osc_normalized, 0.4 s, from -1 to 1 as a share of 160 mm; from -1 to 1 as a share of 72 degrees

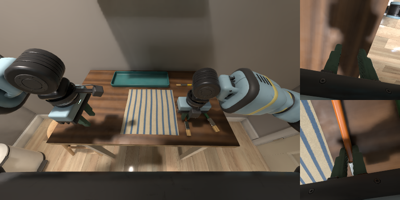R 433 -164 12, 0 0 -100, -1 -100 0, 11. L 387 227 89, 0 0 -100, -100 2 0, 32. Base. Head 0 53. Camera 217 0 427, 60 0 -80, 0 -100 0

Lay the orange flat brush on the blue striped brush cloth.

[0.000, -0.005, 0.062, 0.000, 0.000, 0.000, 1.00, 0.000, 0.000, 0.000, 0.000, 0.000, 0.000, 0.41, 0.000, 0.000, 0.000, 0.000, 0.000]
